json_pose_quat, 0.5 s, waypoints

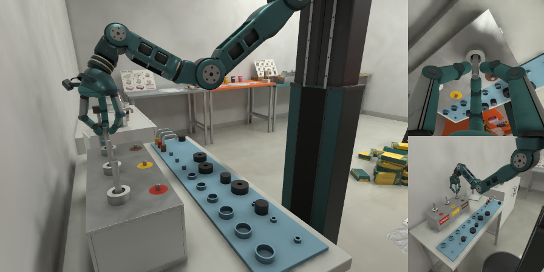R 647 -64 203, 1 0 -100, -91 -41 -1, 17, tips 0 -17 151, 13 8 152, -15 9 151. Base. Camera 661 612 376, -40 -86 -31, -90 43 -4
{"arm": {"position": [0.647, -0.064, 0.203], "rotation": [0.001, -0.838, 0.545, -0.005], "gripper": 0.017, "thumb": [0.000, -0.017, 0.151], "index": [0.013, 0.008, 0.152], "middle": [-0.015, 0.009, 0.151]}, "base": [0.000, 0.000, 0.000]}

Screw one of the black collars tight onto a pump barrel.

{"arm": {"gripper": 0.033, "thumb": [0.000, -0.025, 0.152], "index": [0.021, 0.012, 0.152], "middle": [-0.021, 0.013, 0.152]}}
